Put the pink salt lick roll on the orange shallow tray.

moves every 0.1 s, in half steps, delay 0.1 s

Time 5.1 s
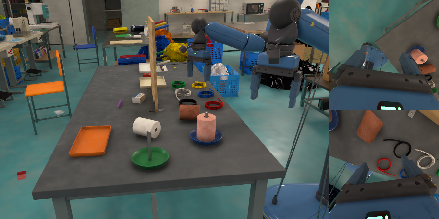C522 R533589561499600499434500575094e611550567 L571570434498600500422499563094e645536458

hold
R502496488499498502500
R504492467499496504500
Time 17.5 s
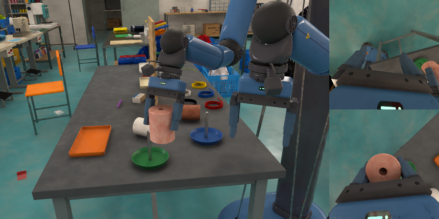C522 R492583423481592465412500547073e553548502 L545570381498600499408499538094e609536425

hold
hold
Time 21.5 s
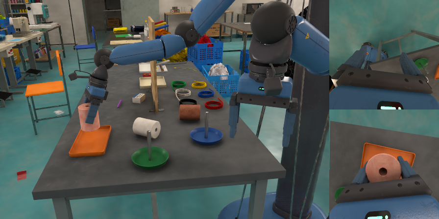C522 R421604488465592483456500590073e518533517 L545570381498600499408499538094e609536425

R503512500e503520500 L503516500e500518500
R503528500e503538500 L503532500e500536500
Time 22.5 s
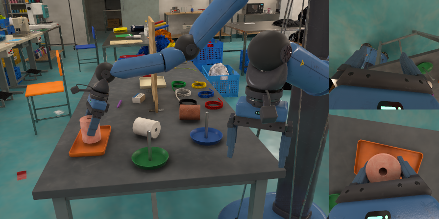C522 R421616488465592483456500590073e518545517 L545583381498600499408499538094e609548425

hold
R503496500
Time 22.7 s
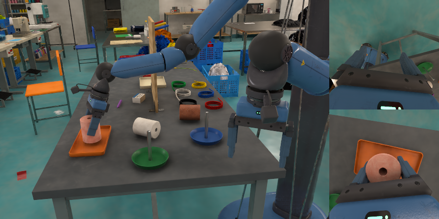C522 R421616488465592483456500590073e518545517 L545583381498600499408499538094e609548425

R503500500
R503504500
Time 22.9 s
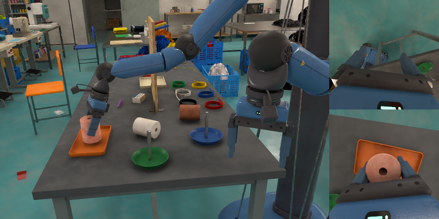C522 R421617488465592483456500590073e518545517 L545583381498600499408499538094e609548425

R502504501
R502504501
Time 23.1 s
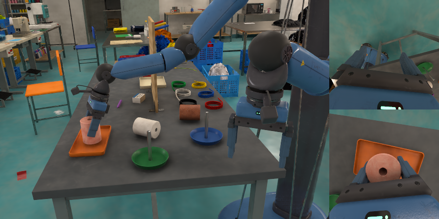C522 R421618488465592483456500590073e518544517 L545583381498600499408499538094e609548425

R502506501
R502494501
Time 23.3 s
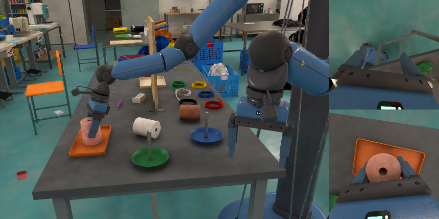C522 R421619488465592483456500590073e517544517 L545583381498600499408499538094e609548425

hold
R500494500
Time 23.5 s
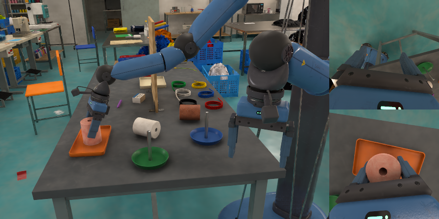C522 R422619488465592483456500590073e518544517 L546583381498600499408499538094e609548425

hold
hold
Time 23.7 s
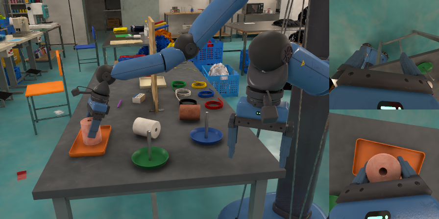C522 R421619488465592483456500590073e518544517 L545583381498600499408499538094e609548425

hold
hold
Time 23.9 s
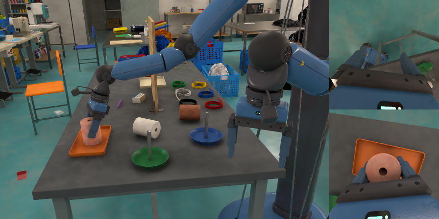C522 R421619488465592483456500590073e518544517 L545583381498600499408499538094e609548425

hold
R500500500500500500521
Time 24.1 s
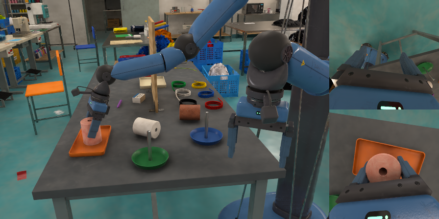C522 R421619488465592483456500590073e518544517 L545583381498600499408499538094e609548425

hold
hold
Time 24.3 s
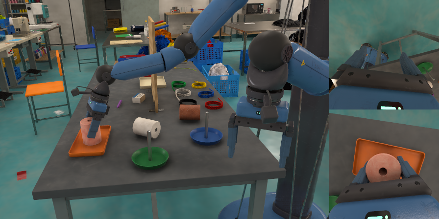C522 R421619488464592483456500590079e517544517 L545583381498600499408499538094e609548425

hold
hold
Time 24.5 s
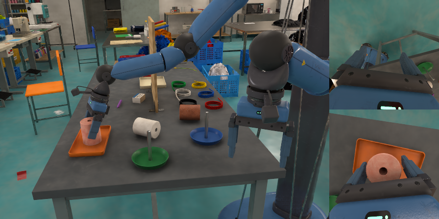C522 R421619488465592483456500590094e517544517 L546583381498600499408499538094e609548425

hold
R502498501
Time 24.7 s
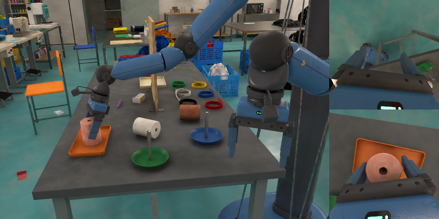C522 R421619488465592483456500590094e517544517 L545583381498600499408499538094e609548425

R506482502
R509460505
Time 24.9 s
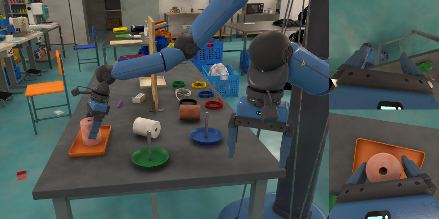C522 R422617488465592483456500590094e518545517 L545583381498600499408499538094e609548425

R512440507
R514424508
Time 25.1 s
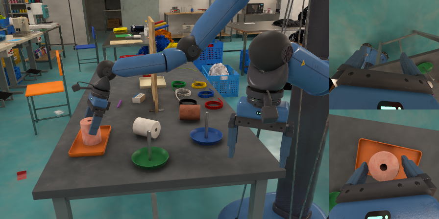C522 R423611489465592483456500590094e521548518 L545583381498600499408499538094e609548425

R517416508
R517412508
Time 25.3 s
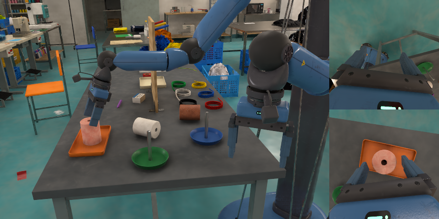C522 R425601490464592483456500590094e524550519 L546583381498600499408499538094e609548425

R515412507
R515418507
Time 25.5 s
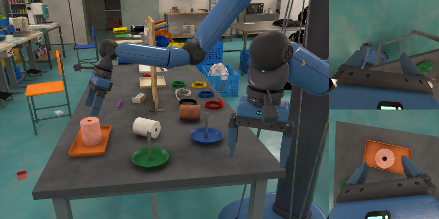C522 R427591490464592483456500590094e524551519 L546583381498600499408499538094e609548425

R512430507
R510446507
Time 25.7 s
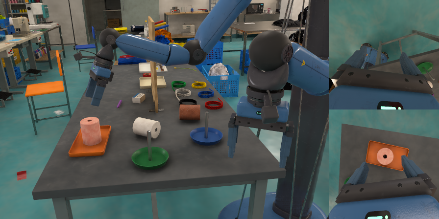C522 R428583491464592483456500590094e524550519 L546583381498600499408499538094e609548425

R505470504
hold
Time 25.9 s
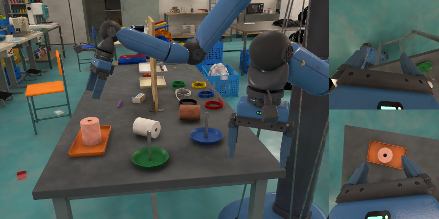C522 R429580492464592483456500590094e524550519 L546583381498600499408499538094e609548425

hold
hold
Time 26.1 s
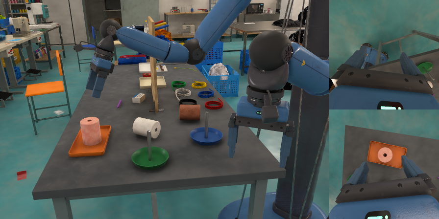C522 R429580492465592483456500590094e524550519 L546583381498600499408499538094e609548425

hold
hold
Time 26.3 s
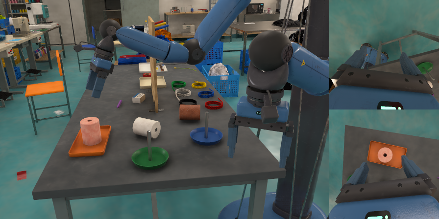C522 R429580491465592483456500590094e524550519 L545583381498600499408499538094e609548425

hold
hold
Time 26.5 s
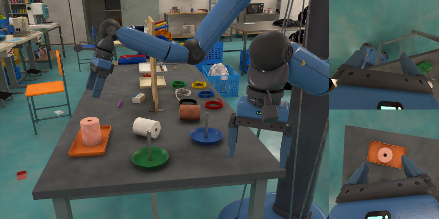C522 R429580492465592483456500590094e524550519 L546583381498600499408499538094e609548425

hold
hold
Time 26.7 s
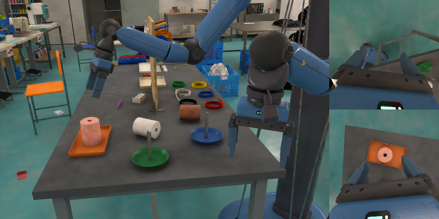C522 R429580492465592483456500590094e524550519 L546583381498600499408499538094e609548425

hold
hold
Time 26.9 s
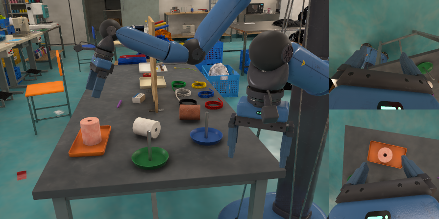C522 R429580492465592483456500590094e524550519 L546583381498600499408499538094e609548425

done
